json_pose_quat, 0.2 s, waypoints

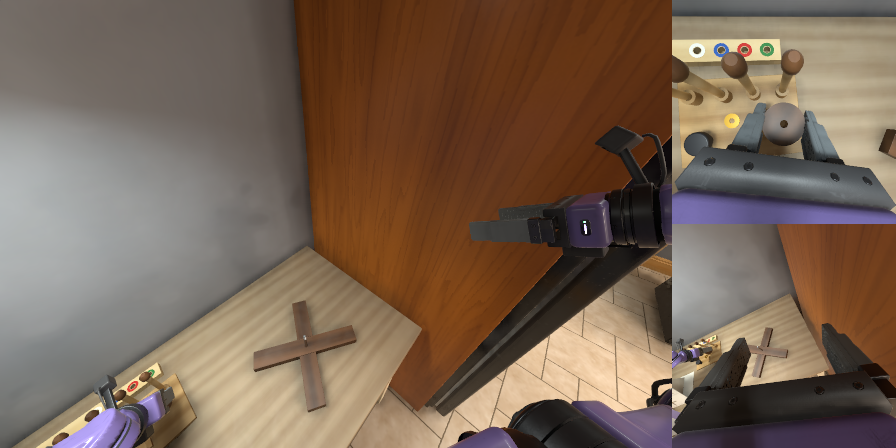R 323 -360 1337, 76 31 -57, 28 -95 -15, 94. L 408 341 890, 52 14 -84, 26 -97 0, 47. Base. Camera 132 -26 1565, 74 -24 -63, -31 -95 0
{"right": {"position": [0.323, -0.360, 1.337], "rotation": [0.132, -0.881, -0.092, -0.444], "gripper": 0.094}, "left": {"position": [0.408, 0.341, 0.890], "rotation": [0.035, -0.952, -0.127, -0.278], "gripper": 0.047}, "base": [0.000, 0.000, 0.000]}

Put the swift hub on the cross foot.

{"right": {"position": [0.323, -0.361, 1.337]}, "left": {"position": [0.424, 0.275, 0.890], "rotation": [0.008, -0.959, -0.035, -0.281], "gripper": 0.037}, "base": [0.001, 0.000, -0.001]}
